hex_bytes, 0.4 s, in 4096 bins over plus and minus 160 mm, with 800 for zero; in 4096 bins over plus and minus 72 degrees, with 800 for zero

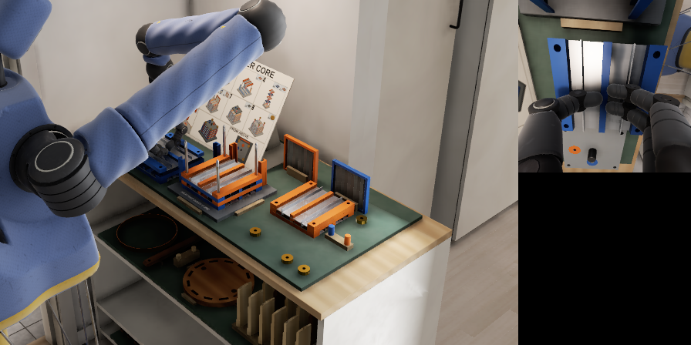R -271 1188 2064, 0 100 0, -74 0 -67, 5, tips 0 -15 159, 15 12 160, -15 13 160. Camera 1247, 0 52 85, 100 0 0

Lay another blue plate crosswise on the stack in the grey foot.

9BD7CF37D800800800FFF800800800800800800800800800
